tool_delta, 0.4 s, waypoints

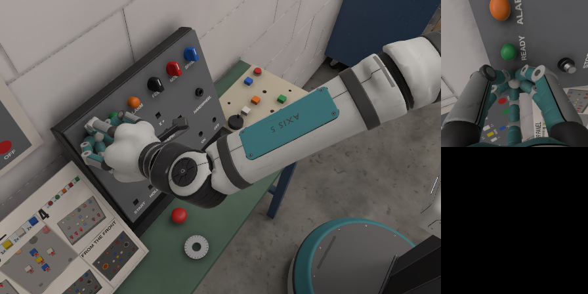R -202 534 379, -75 38 55, -39 42 -82, 16, tips 0 -16 146, 15 -5 145, 10 13 146, -10 13 145, -15 -5 145. Base. Camera 831, 3 83 56, 100 -4 0

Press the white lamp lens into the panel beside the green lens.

R500500508500500500486t500514491i482506489m489484488r511485489l517505490 B500500500
